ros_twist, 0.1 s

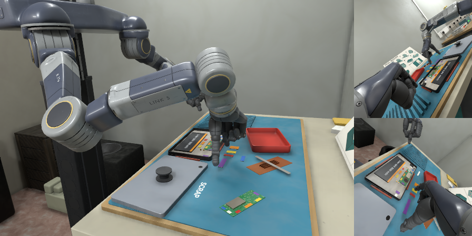R 546 -162 884, 0 0 -100, 0 100 0, 71, tips 15 -11 123, 15 106 124, 6 44 74, -10 40 66, -22 39 59. L 404 87 925, 50 -35 -79, -64 45 -61, 0, tips 21 -44 80, 17 -47 124, 6 -44 75, -10 -40 66, -22 -39 60. Base. Camera 683 -716 1140, -40 87 -28, 91 40 -5

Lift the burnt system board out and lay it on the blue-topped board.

right_twist: {linear: {x: -0.012, y: 0.033, z: 0.014}, angular: {x: 0.00, y: 0.00, z: 0.00}}
right_gripper: {position: 0.070}
right_thumb: {thumb_x: 0.000, thumb_y: 0.016, thumb_z: 0.005}
right_index: {index_x: 0.002, index_y: -0.016, index_z: 0.007}
right_middle: {middle_x: 0.000, middle_y: 0.000, middle_z: 0.000}
right_ring: {ring_x: 0.000, ring_y: 0.000, ring_z: 0.000}
right_little: {little_x: 0.000, little_y: 0.000, little_z: 0.000}
left_twist: {linear: {x: 0.000, y: 0.000, z: 0.000}, angular: {x: 0.00, y: 0.00, z: 0.00}}
left_gripper: {position: 0.000}
left_thumb: {thumb_x: 0.000, thumb_y: 0.000, thumb_z: 0.000}
left_index: {index_x: 0.000, index_y: 0.000, index_z: 0.000}
left_middle: {middle_x: 0.000, middle_y: 0.000, middle_z: 0.000}
left_ring: {ring_x: 0.000, ring_y: 0.000, ring_z: 0.000}
left_little: {little_x: 0.000, little_y: 0.000, little_z: 0.000}
cmd_vel: {linear: {x: 0.000, y: 0.000}, angular: {z: 0.00}}
